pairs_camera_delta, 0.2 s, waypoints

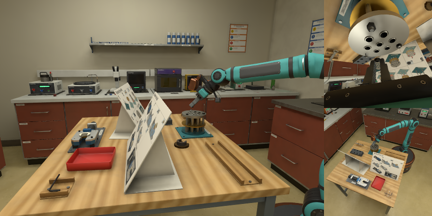R 178 -20 1145, -61 64 47, -46 20 -87, 12. Base. Camera 1262, 0 -97 -23

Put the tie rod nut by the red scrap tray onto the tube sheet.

position x=-1 y=+4 z=+39 rotation rx=+0.6 ry=+1.9 rz=+0.6 grip=-12 | base forward=+0 left=+0 turn_left=+0.0
